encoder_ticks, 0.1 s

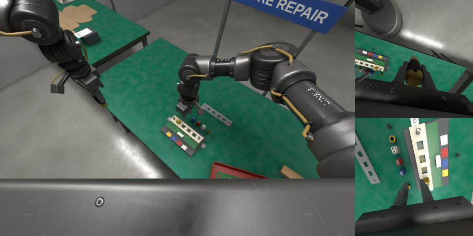R joints 78 3 -106 77 -71 -8 116, 511 -46 881, 0 -1 -100, -74 67 -1, 30. L joints 112 42 -120 117 -70 9 125, 470 302 1074, 0 0 -100, 60 80 -1, 32. Torso joints 849. Base. Head 0 60. Camera 116 2 1528, 50 0 -87, 0 -100 0
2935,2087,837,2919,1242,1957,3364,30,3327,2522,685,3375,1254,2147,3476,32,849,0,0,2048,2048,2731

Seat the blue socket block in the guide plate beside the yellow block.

2926,2129,826,2916,1263,1955,3320,30,3329,2525,685,3377,1253,2149,3474,0,848,0,0,2048,2048,2731
